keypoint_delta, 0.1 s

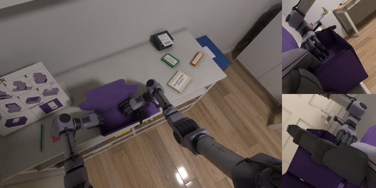R -61 843 255, -39 88 -27, -82 -46 -35, 17, tips 111 51 64, 24 80 126, 5 84 123, -14 82 121, -41 110 97. L -244 819 176, 20 98 9, -89 22 -40, 4, tips 15 -41 122, 22 -59 124, 5 -60 124, -12 -61 121, -32 -63 110. Base. Camera 1662, 0 91 42, 100 0 0

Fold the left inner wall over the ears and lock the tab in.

R500508498502498491509502495t500501500i500498500m500499500r500498500l500500500 L513502506487500493480505489t504476488i499511496m500504497r500504499l500503500 B500500500
